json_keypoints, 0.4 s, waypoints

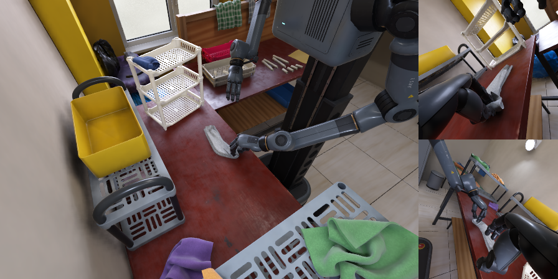R 186 -223 132, 16 20 -97, 63 74 25, 52, tips 17 13 124, 27 81 125, 6 81 125, -16 81 121. L 310 -12 22, 29 -29 -91, -63 66 -41, 1, tips 16 -35 124, 24 -53 126, 6 -53 126, -13 -51 121. Base. Camera 666 444 743, -29 -59 -75, -88 47 -3
{"right": {"points": [166.5, -247.0, 247.9, 163.4, -249.8, 122.8, 208.4, -197.0, 141.0], "thumb": [16.7, 12.9, 123.5], "index": [26.6, 80.8, 125.0], "middle": [5.6, 81.4, 124.7], "ring": [-15.6, 80.8, 121.4]}, "left": {"points": [275.9, 22.7, 131.4, 303.4, -5.2, 17.4, 316.9, -19.4, 26.2], "thumb": [16.2, -35.4, 124.1], "index": [24.0, -53.2, 125.7], "middle": [5.6, -53.4, 125.5], "ring": [-12.9, -50.8, 121.1]}, "base": [0.0, 0.0, 0.000]}

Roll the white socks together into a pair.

{"right": {"points": [167.4, -247.3, 247.9, 164.1, -250.2, 122.6, 209.3, -197.1, 141.0], "thumb": [16.4, 12.5, 123.7], "index": [26.4, 81.0, 125.0], "middle": [5.6, 81.4, 123.9], "ring": [-15.9, 80.8, 121.7]}, "left": {"points": [276.7, 25.7, 128.4, 304.6, -2.5, 14.7, 317.2, -15.7, 22.9], "thumb": [18.2, -53.7, 118.0], "index": [23.0, -40.2, 120.7], "middle": [5.6, -46.4, 122.5], "ring": [-12.4, -47.7, 120.7]}}
